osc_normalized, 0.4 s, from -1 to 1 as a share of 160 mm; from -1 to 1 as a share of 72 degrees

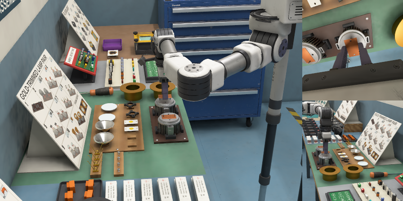R 564 -153 91, -1 -1 -100, -6 -100 1, 29. Base. Camera 766 1242 741, -10 -90 -43, -99 12 -2

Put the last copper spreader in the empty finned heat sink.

[-0.001, -0.001, -0.072, 0.000, 0.000, 0.000, 0.62, 0.000, 0.000, 0.000]
